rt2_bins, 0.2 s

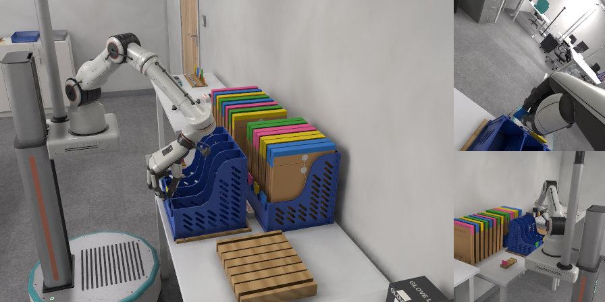R 303 -534 173, 0 9 -100, -100 -2 0, 0, tips 21 55 176, 33 76 177, 8 75 178, -14 61 79, -31 59 73. Base. Camera 111 -1868 958, 27 87 -42, 96 -30 0

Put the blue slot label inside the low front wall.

0 128 129 128 128 128 128 255 128 128 128 128 128 128 128 128 128 128 128 128 128 128 128 128 128 128
